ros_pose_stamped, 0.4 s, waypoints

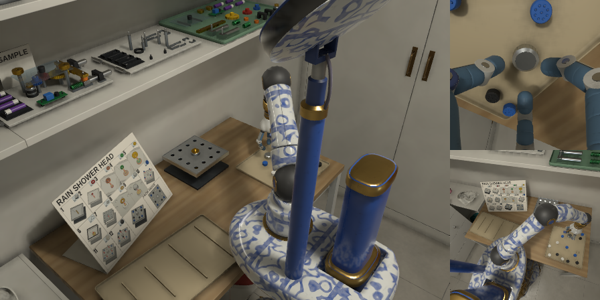R 416 -403 69, 1 1 -100, 99 14 1, 41, tips 0 -32 146, 23 13 146, -24 14 146. Base. Camera -408 829 1118, 53 -61 -59, -76 -65 -2
pose: {position: {x: 0.4163, y: -0.4029, z: 0.0694}, orientation: {x: 0.655, y: 0.756, z: 0.005, w: 0.001}}
gripper: {position: 0.0412}
thumb: {thumb_x: 0.0000, thumb_y: -0.0315, thumb_z: 0.1459}
index: {index_x: 0.0232, index_y: 0.0135, index_z: 0.1456}
middle: {middle_x: -0.0237, middle_y: 0.0138, middle_z: 0.1456}
base: {forward: 0.0000, left: 0.0000, turn_left: 0.000}

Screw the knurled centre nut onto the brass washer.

pose: {position: {x: 0.4170, y: -0.4027, z: 0.0664}, orientation: {x: 0.655, y: 0.756, z: 0.004, w: 0.001}}
gripper: {position: 0.0454}
thumb: {thumb_x: 0.0000, thumb_y: -0.0306, thumb_z: 0.1469}
index: {index_x: 0.0266, index_y: 0.0150, index_z: 0.1467}
middle: {middle_x: -0.0262, middle_y: 0.0153, middle_z: 0.1466}
